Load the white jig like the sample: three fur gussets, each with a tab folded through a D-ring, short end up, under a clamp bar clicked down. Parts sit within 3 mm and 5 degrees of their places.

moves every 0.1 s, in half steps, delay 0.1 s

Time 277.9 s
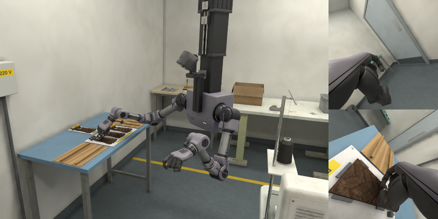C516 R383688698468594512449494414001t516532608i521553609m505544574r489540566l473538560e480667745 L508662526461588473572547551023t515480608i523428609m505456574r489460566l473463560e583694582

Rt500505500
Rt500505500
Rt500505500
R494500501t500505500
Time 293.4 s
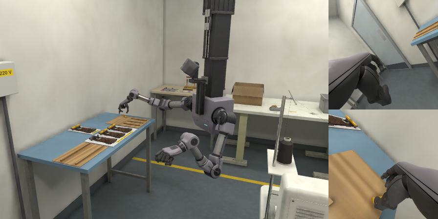C516 R403680837500600500401500515065t516507625i525595628m505578623r489540566l473538559e500652805 L497677571457588480580547538023t515480608i523428609m505456574r489460566l473463560e580709613

Rt499489498m500517500
Rt500495499m500509499
Rt500504501i500499500m500499500
R504500507498494501500t500509501i499494501m500492500
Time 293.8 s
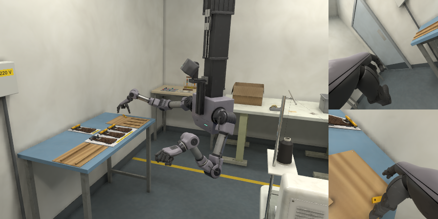C516 R403680837500600500401500515096t515489623i526605625m505604625r489540566l473538559e500652805 L497677571457588480580547538023t515480608i523428609m505456574r489460566l473463560e580709613

R506498515498488501500t500512501i499491501m500488500
R508496523500484500500t500512500i499491500m500489500
R509498525500480500500t500511500i499490500m500489500
R507500521500484500500t500511500i499490500m500489500
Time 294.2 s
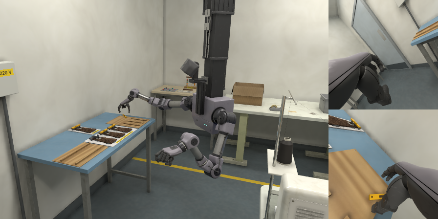C516 R404680841500600499400500506075t515503625i525594626m505592625r489540566l473538559e499650805 L497677571457588480580547538023t515480608i523428609m505456574r489460566l473463560e581709613

R505500513500488500500t500511500i499490500m500489500
R503500505t500511500i499490500m500489500
Rt500508500i499490500m500495500
Rt500502500i500496500m500495500
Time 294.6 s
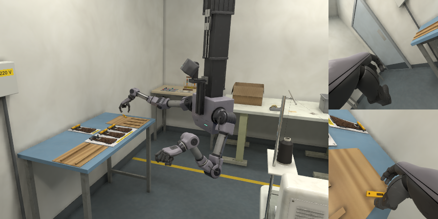C516 R405680843500600499400500498048t515516625i524581626m505578625r489540566l473538559e496647802 L497677571457588480580547538023t515480608i523428609m505456574r489460566l473463560e580709614

Rt500502500i500495500
R500502500r500500499
R500512500
R500524500
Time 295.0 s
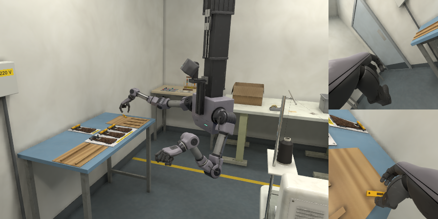C516 R405680843500600499400500498041t515519625i523575626m505575625r489540566l473538559e496648803 L497677571457588480580547538023t515480608i523428609m505456574r489460566l473463560e580709613

R500536500500498500500
R500540500r500500501
R500534500
R500526500503500501500
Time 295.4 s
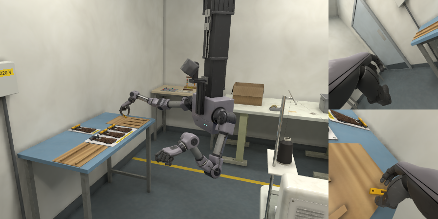C516 R405688843500600499400500498041t515519625i523575626m505575625r489540566l473538559e497650803 L497677571457588480580547538023t515480608i523428609m505456574r489460566l473463560e580709613

R500520500
R500514500500500500500
hold
R498502501
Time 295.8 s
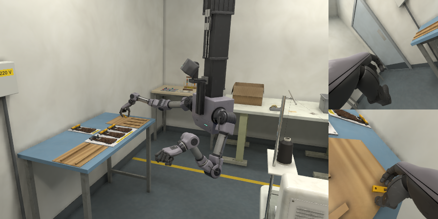C516 R405691843500600500400500498041t515519625i523575626m505575625r489540566l473538559e498652804 L497677571457588480580547538023t515480608i523428609m505456574r489460566l473463560e580709613

hold
hold
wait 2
Rt499504500i500495500m500497500
Rt500506500i499494500m500495500
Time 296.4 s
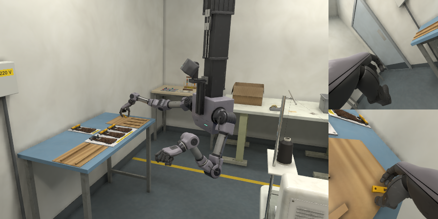C516 R405691843500600500400500498041t515519625i523574626m505574625r489540566l473538559e498652803 L497677571457588480580547538023t515480608i523428609m505456574r489460566l473463560e580709614

Ri499493500m500495500
Rt500506500i499493500m500495500
Rt500505500i499493500m500495500
Rt500506500i499493500m500495500
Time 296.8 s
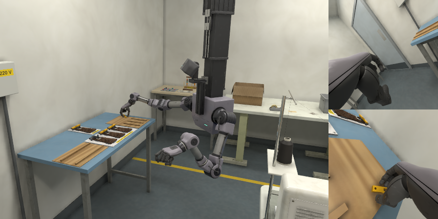C516 R405691843500600500400500498028t515524625i522566626m505568625r489540566l473538559e498652803 L497677571457588480580547538023t515480608i523428609m505456574r489460566l473463560e580709614

Rt500506500i499493500m500495500
Rt500506500i499493500m500495500
Rt500507499i499492499m500494500
Rt500508499i499492499m500494500
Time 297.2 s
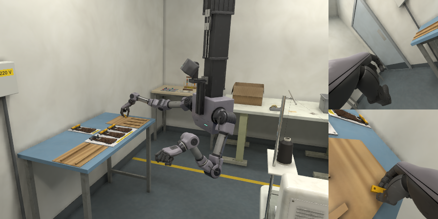C516 R405691843500600500400500498016t515528625i521558626m505562626r489540566l473538559e498652803 L497677571457588480580547538023t515480608i523428609m505456574r489460566l473463560e580709614

Rt500503499i500497499m500497499
Rt501511497i500495498m500497498r500500499
Rt502518494i499492496m500495496r500500497l500500497
Rt502525492i499489496m500492496
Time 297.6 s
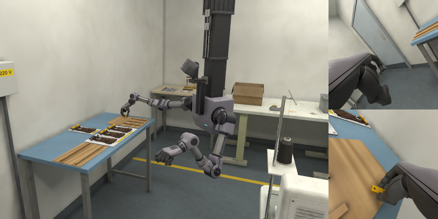C516 R405691843500600500400500498013t515529625i521555626m505560625r489540566l473538559e498652803 L497677571457588480580547538023t515480608i523428609m505456574r489460566l473463560e580709613

R499498498t502523492i499488495r500500497
R499490498t502522493r500500497l500500498
R500478500t503521493i499487495r500500497l500500498
R501466502r500500497l500500498
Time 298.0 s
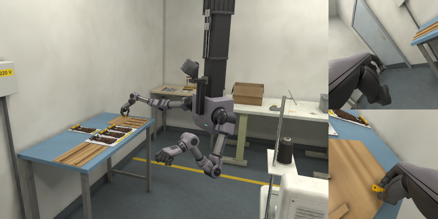C516 R405690843500600500400500497011t515531624i521556626m505560625r489540562l473538556e498652803 L497677570457588480580547538023t515480608i523428609m505456574r489460566l473463560e580709613

R497458495500502500500
R494448480500504500500r500501497l500501498
R488456456500508500500
R479478425500514500500
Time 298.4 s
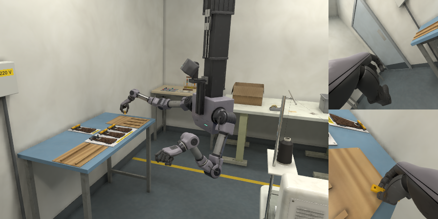C516 R404680840500600500400500500011t515531624i521556626m505559625r488541558l473538554e498650804 L497677571457588480580547538023t515480608i523428609m505456574r489460566l473463560e580709613

R473496401500518500500r500501498l500501498
R468504392500520500500
R468504395497520499500
R468502395497520499500
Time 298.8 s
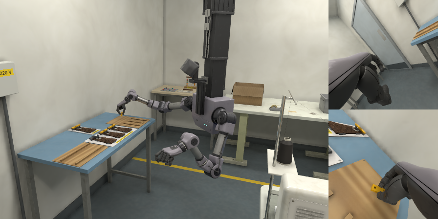C516 R398679819500600501401500514011t515531624i521556626m505559625r488542556l472539551e499657802 L497677571458588480580547538023t515480608i523428609m505456574r489460566l473463560e580709614

R469500397500520500500
R469502394500520500500
R469504394500520500500
R469502394502520499500
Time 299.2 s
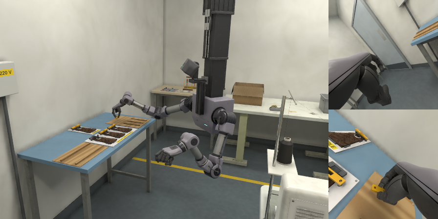C516 R392679796500600500404500529011t515531624i521556626m505559625r488542556l472539551e489666785 L497677571458588480580547538023t515480608i523428609m505456574r489460566l473463560e580709614

R469502399502520499500
R469502399500520500500
R472502408500518500500
R477502422500514500500
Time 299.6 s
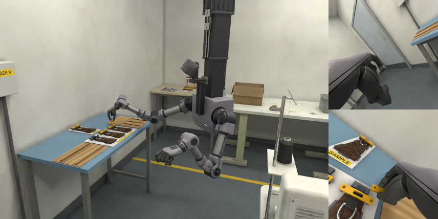C516 R385680774500600500410500543011t515531624i521556626m505559625r488542556l472539551e481668762 L497677570457588480580547538023t515480608i523428609m505456574r489460566l473463560e580709614

R482502440502512499500
R489502461502508499500
R494500476500504500500
R497500490
